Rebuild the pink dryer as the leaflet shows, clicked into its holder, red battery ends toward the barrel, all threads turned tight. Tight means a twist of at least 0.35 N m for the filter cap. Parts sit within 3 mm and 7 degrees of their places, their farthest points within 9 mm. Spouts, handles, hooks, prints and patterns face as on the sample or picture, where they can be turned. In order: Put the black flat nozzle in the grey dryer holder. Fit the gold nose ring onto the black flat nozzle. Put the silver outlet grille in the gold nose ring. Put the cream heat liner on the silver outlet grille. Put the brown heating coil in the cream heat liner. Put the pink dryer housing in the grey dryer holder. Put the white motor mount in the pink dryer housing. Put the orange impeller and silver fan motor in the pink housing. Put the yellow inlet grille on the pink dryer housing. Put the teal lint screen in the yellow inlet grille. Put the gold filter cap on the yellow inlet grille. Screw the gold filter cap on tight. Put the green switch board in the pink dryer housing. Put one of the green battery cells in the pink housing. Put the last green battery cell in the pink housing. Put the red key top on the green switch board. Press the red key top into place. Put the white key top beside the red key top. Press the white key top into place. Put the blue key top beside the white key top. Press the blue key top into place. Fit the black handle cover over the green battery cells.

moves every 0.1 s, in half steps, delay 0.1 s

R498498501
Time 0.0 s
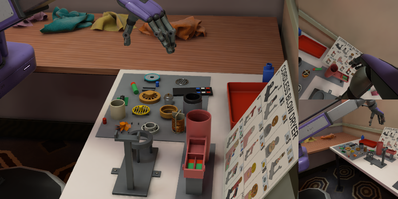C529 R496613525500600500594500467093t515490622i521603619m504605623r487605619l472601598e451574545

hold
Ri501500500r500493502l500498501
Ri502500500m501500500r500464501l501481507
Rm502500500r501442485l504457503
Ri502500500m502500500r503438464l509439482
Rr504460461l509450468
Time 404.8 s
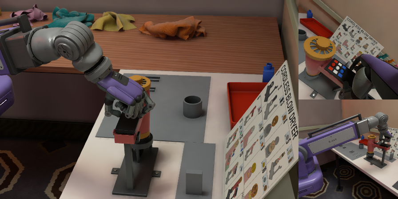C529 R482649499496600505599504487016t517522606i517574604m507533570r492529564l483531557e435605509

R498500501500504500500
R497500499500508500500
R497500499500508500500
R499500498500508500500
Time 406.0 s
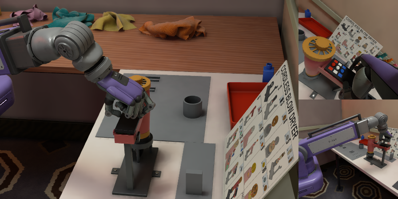C529 R482649499497600505599504484016t517522606i517574604m507533570r492529564l483531557e435606509

R498504501
R498508501
R499498498
hold
hold
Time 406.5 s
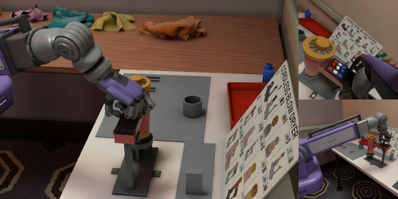C529 R482649499497600505599504484016t517522606i517574604m507533570r492529564l483531557e435606509

hold
hold
hold
R498500501500496500500
R498500501500492500500
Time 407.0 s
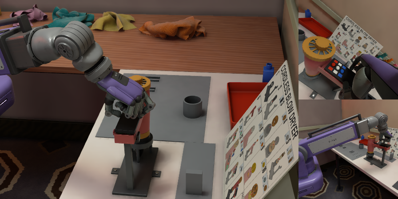C529 R482649499497600505599504485016t517522606i517574604m507533570r492529564l483531557e435606509

R497500499500490500500
R499500498500492500500
R500500500500498500500
R500500500500506500500
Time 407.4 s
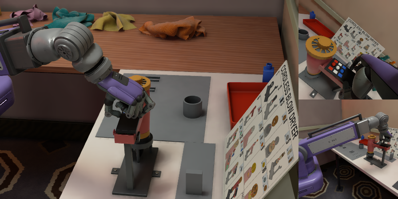C529 R482649499497600505599504490016t517522606i517574604m507533570r492529564l483531557e435606508

R498500501500512500500
R497500499500514500500
R499500498500514500500
R499500498500512500500
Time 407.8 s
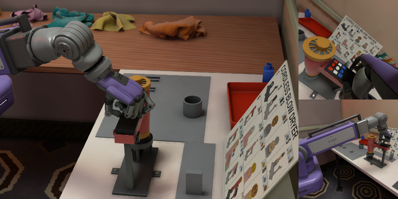C529 R482649499497600505598504481016t516522606i517574604m507533570r492529564l483531557e435606510

hold
R499500498500498500500
R500500500501492502500
R499500498501490502500
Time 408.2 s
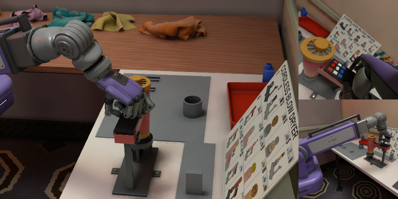C529 R482649499497600505598504481016t516522606i517574604m507533570r492529564l483531557e435606510

hold
hold
hold
R500502500
R500508500
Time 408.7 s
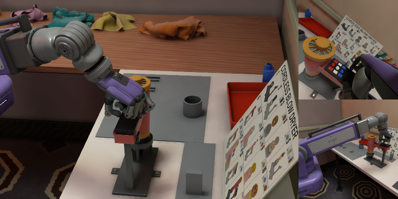C529 R482649499496600505599504484016t517522606i517574604m507533570r492529564l483531557e435605509

R498512501
R499498498
hold
R500498500
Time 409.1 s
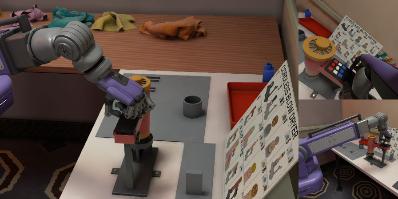C529 R482649499496600505599504484017t517522605i517574604m507533570r492529564l483531557e435606509

hold
hold
hold
R497492499
R497484499
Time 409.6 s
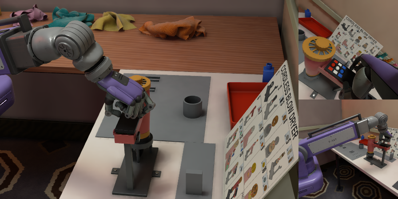C529 R482649499496600505599505484016t517522606i517574604m507533570r492529564l483531557e435605509

hold
R500492500
R500498500
hold
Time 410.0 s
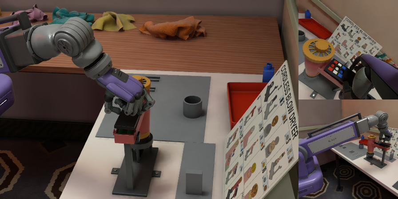C529 R482647499496600505599505484016t517522606i517574604m507533570r492529564l483531557e435604509

hold
hold
hold
R501502502
R501506502
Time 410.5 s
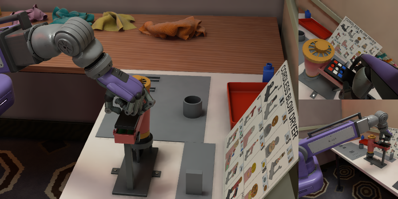C529 R482647499496600505599505484016t517522606i517574604m507533570r492529564l483531557e435604509

R501508502
R500510500
R500510500
R497510499
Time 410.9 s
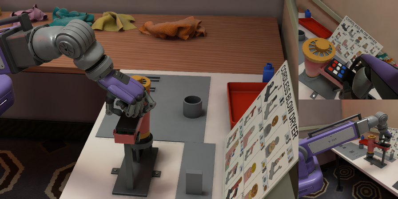C529 R483649499496600505599505484016t517522606i517574604m507533570r492529564l483531557e436606510

R497498499
hold
hold
hold
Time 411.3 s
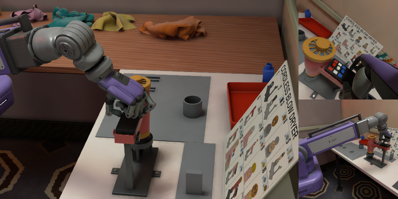C529 R482649499496600505599504484016t517522606i517574604m507533570r492529564l483531557e436605510

hold
hold
R500500500500496500500
R500500500500494500500
R499500498500494500500
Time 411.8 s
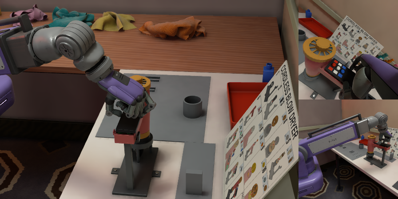C529 R482649499496600505599504485016t517522606i517574604m507533570r492529564l483531557e436605510

R499500498500496500500
R497500499500500500500
R497500499500504500500
R497500499500506500500
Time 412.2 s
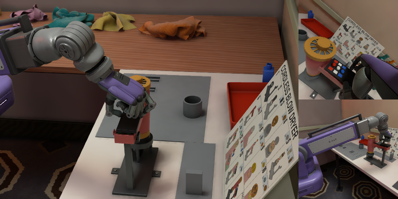C529 R482649499496600505599504487016t517522606i517574604m507533570r492529564l483531557e436605509

R500500500500508500500
R500500500500508500500
R500500500500508500500
R499500498500504500500
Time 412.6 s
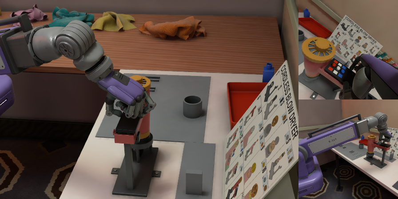C529 R482649499497600505598504482016t516522606i517574604m507533570r492529564l483531557e435606510

R499500498500498500500
R499500498500494500500
R498500501500494500500
hold
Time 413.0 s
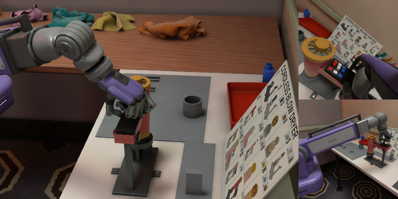C529 R482649499497600505599504483016t517522606i517574604m507533570r492529564l483531557e435606510

hold
R499500498
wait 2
R499502498
R499506498
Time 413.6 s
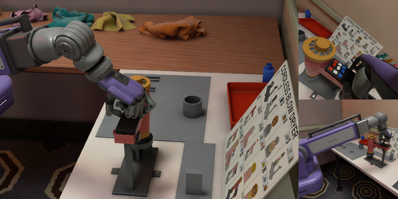C529 R482649499497600505599504484016t517522606i517574604m507533570r492529564l483531557e435606510

R499512498
R499498498
hold
hold
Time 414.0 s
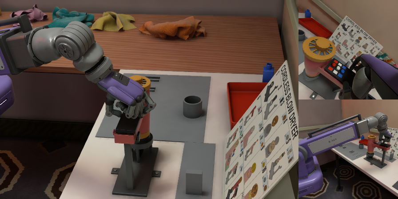C529 R482649499497600505599504484017t517522605i517574604m507533570r492529564l483531557e435606510

R498500501
hold
hold
hold
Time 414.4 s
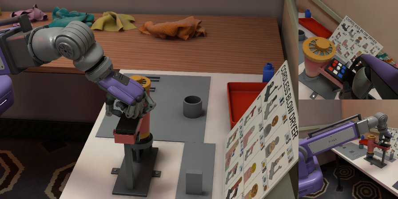C529 R482649499497600505599504484016t517522606i517574604m507533570r492529564l483531557e435606510

R499500498500496500500
R499500498500492500500
R500500500500490500500
R498500501500492500500
R498500501500498500500
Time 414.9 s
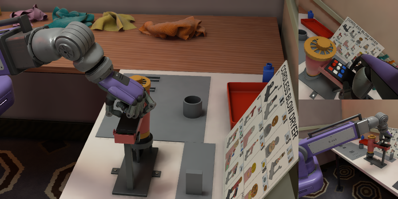C529 R483649499497600505599504489016t517522606i517574604m507533570r492529564l483531557e436606509

R497500499500506500500
R499500498500512500500
R499500498500514500500
R499500498500514500500
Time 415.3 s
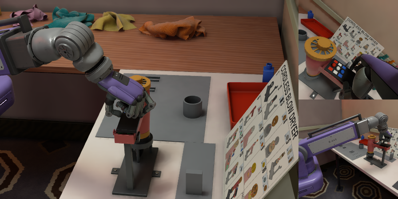C529 R482649499497600505599504485016t517522606i517574604m507533570r492529564l483531557e435606510

R498500501500512500500
R498500501499504503500
R500500500499496503500
R500500500500492500500
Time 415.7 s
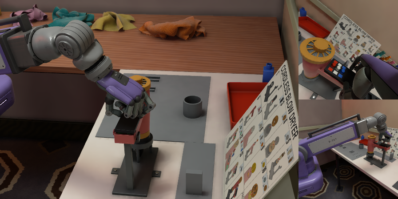C529 R482649499497600505598504479016t516522606i517574604m507533570r492529564l483531557e435606511

R500500500500492500500
R499500498500494500500
hold
hold
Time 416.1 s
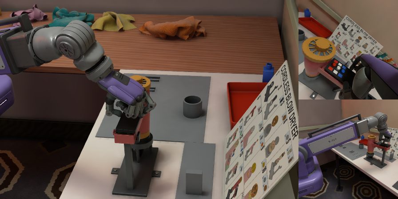C529 R482649499496600505599504484016t517522606i517574604m507533570r492529564l483531557e436606510

hold
R498504501
R498508501
R499498498
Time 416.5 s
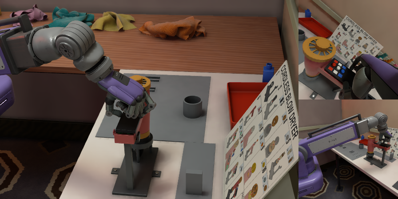C529 R482649499497600505599504484017t517522606i517574604m507533570r492529564l483531557e435606510

R499498498
hold
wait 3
R498498501
R498490501
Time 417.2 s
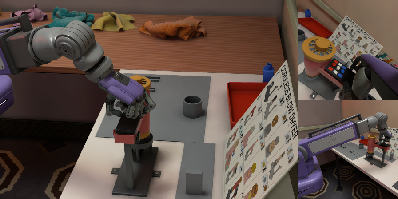C529 R482649499496600505599504484016t517522606i517574604m507533570r492529564l483531557e436606510

R498484501
R499486498
hold
hold
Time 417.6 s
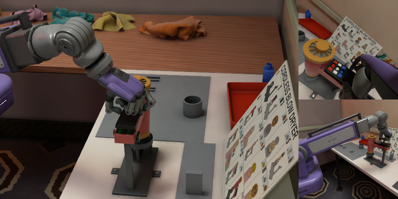C529 R482647499496600505599504484016t517522606i517574604m507533570r492529564l483531557e436604510

hold
R497500502
R494502502
R494504502
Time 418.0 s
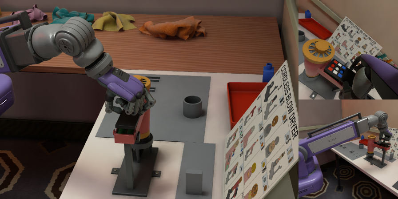C529 R482647499496600505599504484016t517522606i517574604m507533570r492529564l483531557e436604510

R496508501
R497510499
R499510498
R499510498
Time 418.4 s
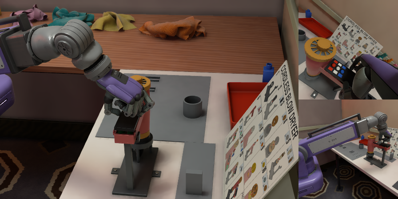C529 R482649499496600505599504484016t517522606i517574604m507533570r492529564l483531557e435606510

R499498498
hold
hold
hold
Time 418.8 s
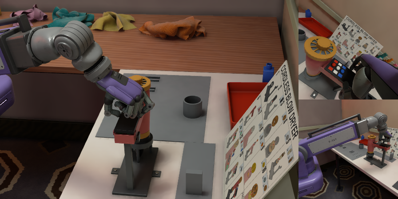C529 R482649499496600505599504484016t517522606i517574604m507533570r492529564l483531557e435606510

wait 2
R500498500500498500500
R500500500500494500500
R500500500500494500500
R498500501500494500500
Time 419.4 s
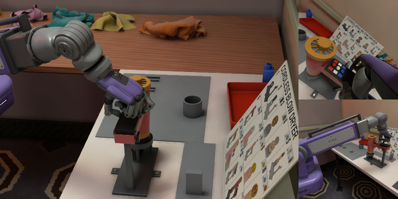C529 R482649499496600505599504486016t517522606i517574604m507533570r492529564l483531557e435605510

R498498501500500500500
R499498498500504500500
R499498498500508500500
R500500500500508500500
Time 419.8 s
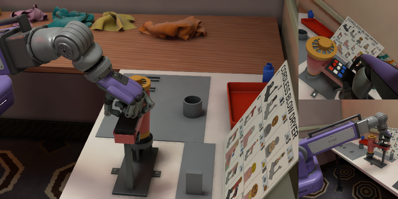C529 R482649499496600505599504487016t517522606i517574604m507533570r492529564l483531557e435606510

R500498500500508500500
R500498500500506500500
hold
R499500498500498500500
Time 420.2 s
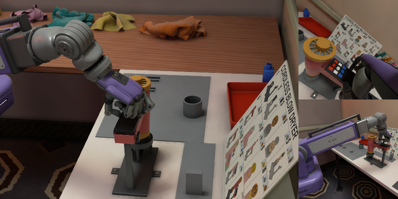C529 R482649499496600505598504481016t516522606i517574604m507533570r492529564l483531557e435606511

R499500498500496500500
R499498498500494500500
hold
hold
